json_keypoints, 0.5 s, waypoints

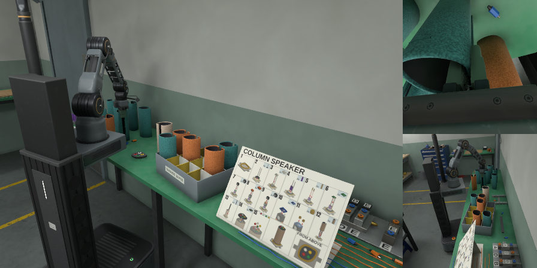R 445 162 180, 0 0 -100, -45 -89 0, 7. Base. Camera -811 -1060 707, 83 43 -36, 47 -88 2
{"arm": {"points": [445.7, 161.9, 300.4, 451.2, 174.2, 180.4, 439.0, 149.8, 180.4]}, "base": [0.0, 0.0, 0.000]}

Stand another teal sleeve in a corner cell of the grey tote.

{"arm": {"points": [444.5, 160.9, 314.5, 448.8, 170.1, 194.5, 439.8, 152.2, 194.5]}}
